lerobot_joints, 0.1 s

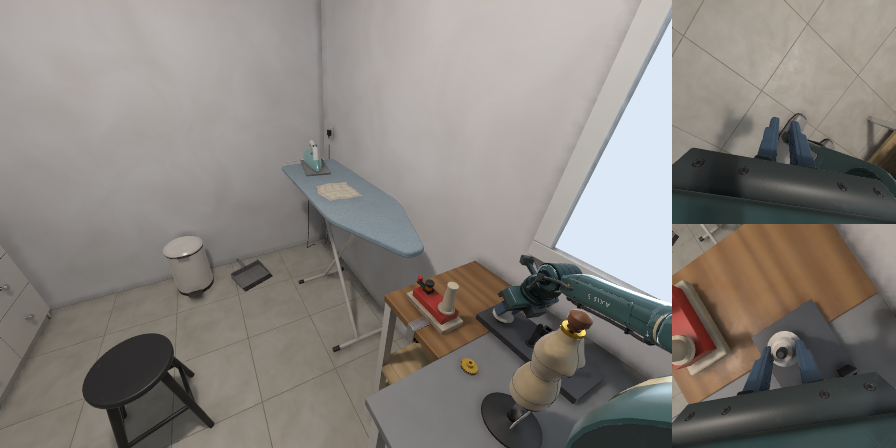R joints 22 70 -37 60 -99 46 -6, 447 -641 867, 37 -10 -92, -23 -97 1, 31. L joints -19 12 3 31 -89 12 -57, 61 353 487, 21 -1 -98, 49 -86 12, 15. Torso joints 498. Base. Camera 114 -29 1450, 81 -28 -51, -33 -95 0
{"right_j1.pos": 22.2, "right_j2.pos": 69.6, "right_j3.pos": -37.2, "right_j4.pos": 59.9, "right_j5.pos": -98.6, "right_j6.pos": 46.4, "right_j7.pos": -5.6, "right_grip.pos": 29, "left_j1.pos": -19.2, "left_j2.pos": 11.9, "left_j3.pos": 2.7, "left_j4.pos": 31.5, "left_j5.pos": -88.8, "left_j6.pos": 12.3, "left_j7.pos": -57.0, "left_grip.pos": 14, "t1.pos": 498.3, "forward.pos": 0.0, "left.pos": 0.0, "turn_left.pos": 0.0}

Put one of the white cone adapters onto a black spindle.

{"right_j1.pos": 22.5, "right_j2.pos": 68.0, "right_j3.pos": -37.4, "right_j4.pos": 57.7, "right_j5.pos": -98.9, "right_j6.pos": 45.7, "right_j7.pos": -6.8, "right_grip.pos": 24, "left_j1.pos": -19.2, "left_j2.pos": 11.9, "left_j3.pos": 2.8, "left_j4.pos": 31.5, "left_j5.pos": -88.7, "left_j6.pos": 12.3, "left_j7.pos": -57.1, "left_grip.pos": 14, "t1.pos": 498.3, "forward.pos": 0.0, "left.pos": 0.0, "turn_left.pos": 0.0}
